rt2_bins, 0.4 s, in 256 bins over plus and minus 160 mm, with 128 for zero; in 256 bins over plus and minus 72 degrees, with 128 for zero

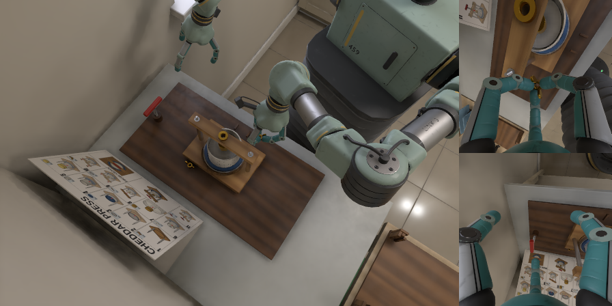R 399 -395 198, 26 -13 -96, 22 97 -7, 124, tips 0 -70 147, 61 35 147, -61 35 147. L 417 -47 189, 30 3 -95, -38 -91 -15, 10, tips 0 16 133, 9 -6 132, -11 -7 132. Base. Camera 705 174 1031, -22 -27 -94, -78 63 0

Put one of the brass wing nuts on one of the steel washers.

0 128 128 128 128 128 128 32 128 128 128 128 128 128 128 128 128 159 139 145 127 122 79 255 128 128 128 128 128 128 128 128 128 128 128 128
